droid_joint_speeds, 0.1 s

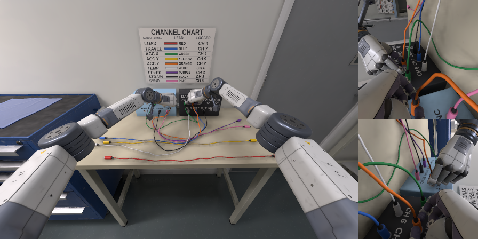R joints 90 15 -79 37 112 -50 -97, 822 -84 97, 70 4 -71, -5 100 0, 3, tips 21 34 106, 18 58 108, 7 45 63, -10 43 56, -22 42 50. L joints 85 20 -76 56 94 -36 -84, 811 51 95, 82 -2 -57, 3 100 0, 0, tips 19 -35 105, 19 -56 107, 7 -45 63, -11 -44 55, -22 -42 50. Torso joints 551. Base. Head 0 34. Camera 133 0 433, 83 0 -55, 0 -100 0

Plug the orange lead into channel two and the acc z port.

[0.00, -0.06, 0.03, -0.14, 0.02, -0.04, -0.09, 1.00, 0.000, 0.000, 0.000, 0.000, 0.000, 0.000, 0.000, 0.000, 0.000, 0.000, 0.000, 0.000, 0.000, 0.000, 0.000, 0.00, 0.00, 0.00, -0.01, 0.00, 0.00, -0.01, 1.00, 0.000, 0.000, 0.000, 0.000, 0.000, 0.000, 0.000, 0.000, 0.000, 0.000, 0.000, 0.000, 0.000, 0.000, 0.000, 0.000, 0.000, 0.000, 0.00, 0.00, 0.00]
